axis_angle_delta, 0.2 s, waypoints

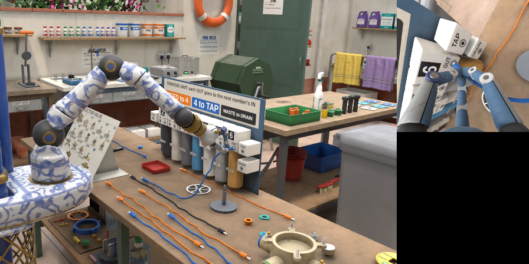R 686 -284 214, 80 -11 -59, -59 7 -81, 2, tips 0 -9 145, 6 3 148, -11 3 148. Base. Camera -480 -1533 741, 61 75 -26, 78 -62 4

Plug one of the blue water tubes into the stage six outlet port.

position: 1.3 0.2 0.1; rotation: 0.23 -0.89 0.38 0.2; gripper: 0.0; thumb: 0.0 0.2 -0.1; index: -0.9 -0.6 -0.5; middle: 1.2 -0.3 -0.5
base: 0.0 0.0 0.0
